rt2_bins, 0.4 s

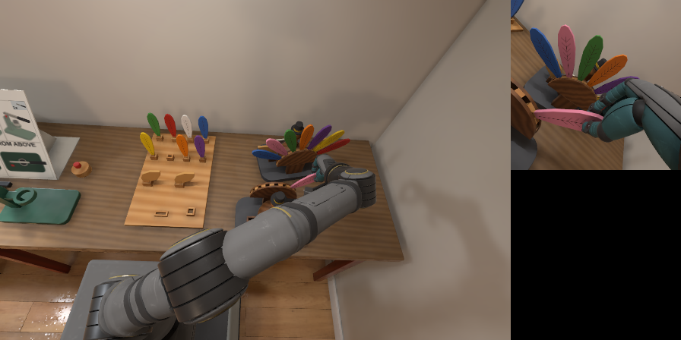R 390 -405 213, 13 0 -99, 99 1 13, 2, tips 12 31 104, 19 45 106, 2 46 106. Base. Camera 48 -207 770, 53 -4 -85, 2 -100 6

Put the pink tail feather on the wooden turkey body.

0 128 129 127 128 128 128 255 128 125 129 128 130 129 128 129 128 128 128 128
